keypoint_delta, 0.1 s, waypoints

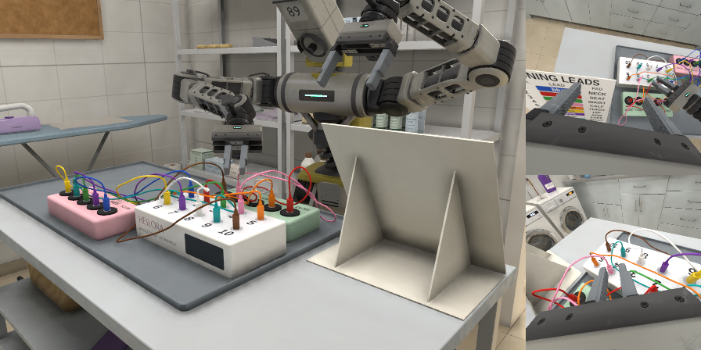R -63 230 928, -3 49 -87, -100 0 4, 21. L 157 49 862, -48 79 -39, -64 0 77, 110. Base. Camera 388, 0 26 97, 100 2 0

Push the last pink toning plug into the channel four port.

R491473517491507502491508506 L500500500500501500500500499 B500500500
